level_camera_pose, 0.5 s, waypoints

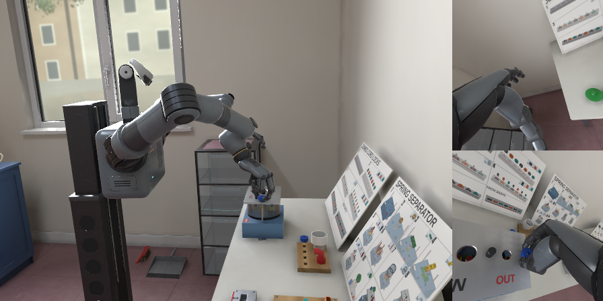R 101 423 1176, 1 100 -1, 78 -1 -62, 19, tips 17 28 123, 25 62 124, 6 64 124, -13 40 61. L 76 360 1622, 0 100 0, -97 0 -23, 96, tips 17 32 109, 31 -126 110, 6 -127 111, -20 -126 107. Base. Camera 573, -1 22 98, 100 5 0
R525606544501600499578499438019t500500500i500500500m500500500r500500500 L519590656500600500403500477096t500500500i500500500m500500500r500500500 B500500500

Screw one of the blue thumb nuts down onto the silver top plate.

R525606544499600497485497401004t501514497i499494498m500492497r500501496 L519590655
